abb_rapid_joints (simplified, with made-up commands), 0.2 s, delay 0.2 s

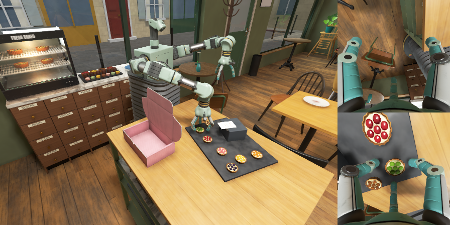R joints 105 28 -127 68 -89 82 2, 613 -258 53, 0 0 -100, -100 -9 0, 74, tips 0 -44 147, 39 23 147, -39 22 147. L joints 108 41 -92 94 -118 122 -79, 514 229 209, 0 0 -100, 0 -100 0, 142, tips 0 82 147, 71 -41 147, -71 -41 147. Torso joints 345. Base. Camera 972 -1030 687, -52 66 -54, 79 62 0
T_ROB_R: MoveAbsJ [105.3,28.3,-126.9,67.9,-88.6,81.7,2.1], v10, fine, tool0;
T_ROB_R: g_MoveTo 73.6;
T_ROB_R: Set_thumb [0.0,-44.5,146.6];
T_ROB_R: Set_index [38.8,22.7,146.7];
T_ROB_R: Set_middle [-39.0,22.5,146.5];
T_ROB_L: MoveAbsJ [107.8,40.8,-91.9,93.5,-118.3,122.3,-78.6], v10, fine, tool0;
T_ROB_L: g_MoveTo 142.1;
T_ROB_L: Set_thumb [0.0,82.0,146.6];
T_ROB_L: Set_index [71.1,-41.1,146.5];
T_ROB_L: Set_middle [-71.1,-41.0,146.5];
Set_torso [345.0];
Set_base [0.0,0.0,0.0];

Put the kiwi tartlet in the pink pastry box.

T_ROB_R: MoveAbsJ [102.0,28.5,-126.7,68.4,-89.5,78.3,4.4], v80, fine, tool0;
T_ROB_R: g_MoveTo 73.8;
T_ROB_R: Set_thumb [0.0,-44.5,146.5];
T_ROB_R: Set_index [39.0,22.9,146.7];
T_ROB_R: Set_middle [-39.3,22.3,146.8];
T_ROB_L: MoveAbsJ [107.8,40.7,-92.0,93.3,-118.3,122.3,-78.7], v10, fine, tool0;
